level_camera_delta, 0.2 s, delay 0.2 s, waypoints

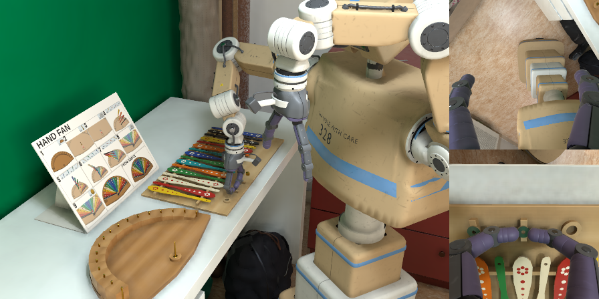R 28 941 1533, 0 100 0, -43 0 -90, 10, tips 0 -14 129, 0 12 129. L 118 510 954, 0 100 0, -44 0 90, 126, tips 0 75 146, 0 -74 147. Base. Camera 1678, 0 46 89, 100 0 0

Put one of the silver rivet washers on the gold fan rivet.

R500499500500500500490t500502499i500497500 L500500500500500500500
